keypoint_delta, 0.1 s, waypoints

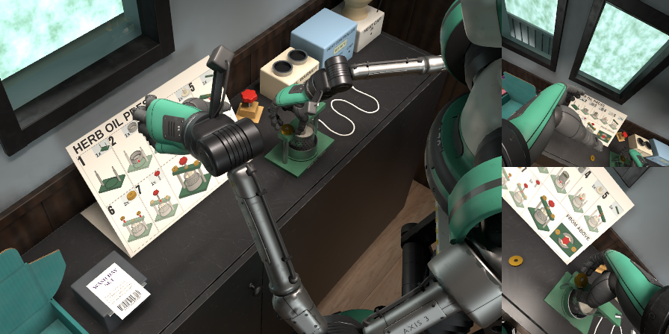R 93 1010 1026, 1 100 0, -88 1 47, 37, tips 14 21 124, 24 72 126, 6 72 125, -10 41 63, -22 39 57. L -97 605 662, 15 55 82, 99 -6 -14, 96, tips 15 12 123, 21 -106 124, 4 -106 125, -13 -107 122, -28 -104 102. Base. Camera 1150, 0 75 66, 100 0 0

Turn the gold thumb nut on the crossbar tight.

R500497502491501531503501465t501506500i500493500m500494500r500499503l501499503 L500500500499501500499501500 B501500500
